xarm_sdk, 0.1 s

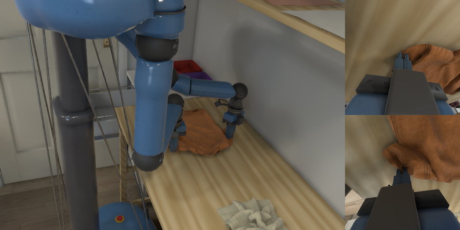R 277 -8 794, 6 -1 -100, 98 -20 6, 4. L 564 -16 796, -4 -2 -100, -95 -31 5, 5. Base. Camera -290 -1008 1665, 41 75 -52, 89 -44 7
right.set_servo_cartesian([277.2, -7.7, 794.4, 176.8, -0.1, 78.5])
right.set_gripper_position(40)
left.set_servo_cartesian([564.2, -15.5, 796.1, 177.3, -0.3, -72.0])
left.set_gripper_position(41)
base.move(0.0, 0.0, 0.0)

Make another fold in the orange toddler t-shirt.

right.set_servo_cartesian([274.8, -8.0, 801.8, 176.7, -0.1, 76.9])
right.set_gripper_position(0)
left.set_servo_cartesian([569.2, -16.2, 802.8, 178.3, -0.1, -71.5])
left.set_gripper_position(0)
base.move(0.0, 0.1, 0.0)
